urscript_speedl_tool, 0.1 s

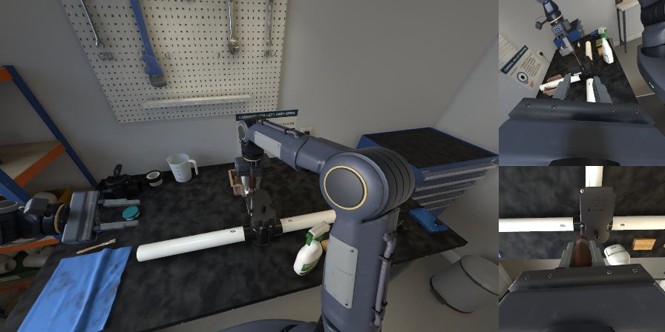R 10 438 457, -1 100 0, 96 1 28, 27. L -301 371 286, 89 30 35, 17 48 -86, 42. Base. Camera 746, 0 61 80, 100 0 0

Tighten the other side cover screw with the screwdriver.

speedl(in_tool([0.000, 0.000, 0.000, 0.00, 0.00, 0.00]), a=5) # right
rq_move(255) # right
speedl(in_tool([0.000, 0.000, 0.000, 0.00, 0.00, 0.00]), a=5) # left
rq_move(157) # left
set_base([0.000, 0.000, 0.00])
